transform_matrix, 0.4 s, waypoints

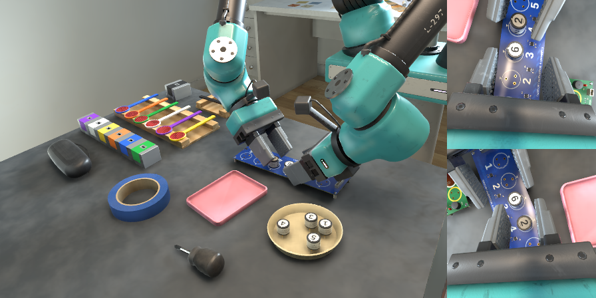R 700 -32 42, 16 75 -64, 98 -21 1, 34. L 687 24 26, 4 -77 -64, -100 -4 -1, 59. Camera 1181 339 433, -58 -62 -52, -68 73 -11
right matrix: 0.126 0.979 0.163 0.700 0.631 -0.206 0.748 -0.032 0.766 0.009 -0.643 0.042; gripper: 0.034
left matrix: 0.022 -0.999 0.036 0.687 -0.638 -0.042 -0.769 0.024 0.770 -0.006 -0.639 0.026; gripper: 0.059

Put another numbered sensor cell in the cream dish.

right matrix: 0.126 0.979 0.163 0.700 0.631 -0.206 0.748 -0.032 0.765 0.009 -0.644 0.039
left matrix: 0.024 -0.999 0.038 0.687 -0.644 -0.045 -0.764 0.023 0.765 -0.006 -0.644 0.017; gripper: 0.048
